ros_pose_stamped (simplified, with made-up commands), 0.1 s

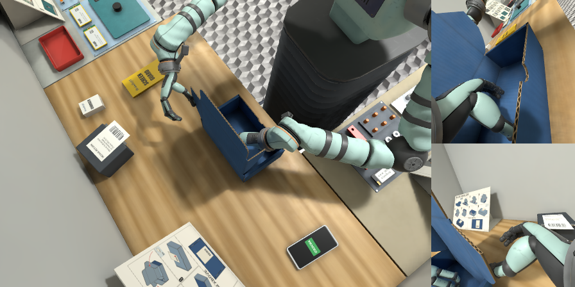R 561 -7 129, -27 80 -53, 95 32 1, 47, tips 12 10 104, 18 70 106, 3 69 105. L 437 144 14, 2 -1 -100, -78 63 -2, 74, tips 13 5 105, 18 -83 105, 4 -81 105. Base. Camera 616 355 841, -11 -30 -95, -88 48 -5
right_pose: {position: {x: 0.5606, y: -0.0072, z: 0.1293}, orientation: {x: -0.508, y: -0.712, z: -0.284, w: 0.392}}
right_gripper: {position: 0.0472}
right_thumb: {thumb_x: 0.0122, thumb_y: 0.0097, thumb_z: 0.1044}
right_index: {index_x: 0.0179, index_y: 0.0696, index_z: 0.1056}
right_middle: {middle_x: 0.0035, middle_y: 0.0694, middle_z: 0.1052}
left_pose: {position: {x: 0.4373, y: 0.1440, z: 0.0140}, orientation: {x: -0.432, y: 0.902, z: -0.008, w: 0.008}}
left_gripper: {position: 0.0742}
left_thumb: {thumb_x: 0.0126, thumb_y: 0.0047, thumb_z: 0.1046}
left_index: {index_x: 0.0175, index_y: -0.0827, index_z: 0.1052}
left_middle: {middle_x: 0.0037, middle_y: -0.0815, middle_z: 0.1053}
base: {forward: 0.0000, left: 0.0000, turn_left: 0.000}

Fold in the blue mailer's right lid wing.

right_pose: {position: {x: 0.5464, y: -0.0080, z: 0.1279}, orientation: {x: -0.512, y: -0.708, z: -0.284, w: 0.395}}
right_gripper: {position: 0.0476}
right_thumb: {thumb_x: 0.0131, thumb_y: 0.0084, thumb_z: 0.1047}
right_index: {index_x: 0.0179, index_y: 0.0697, index_z: 0.1056}
right_middle: {middle_x: 0.0035, middle_y: 0.0695, middle_z: 0.1052}
left_pose: {position: {x: 0.4361, y: 0.1452, z: 0.0001}, orientation: {x: -0.432, y: 0.902, z: 0.001, w: -0.002}}
left_gripper: {position: 0.0760}
left_thumb: {thumb_x: 0.0143, thumb_y: 0.0030, thumb_z: 0.1045}
left_index: {index_x: 0.0175, index_y: -0.0826, index_z: 0.1051}
left_middle: {middle_x: 0.0047, middle_y: -0.0905, middle_z: 0.1063}
base: {forward: 0.0001, left: 0.0000, turn_left: 0.000}
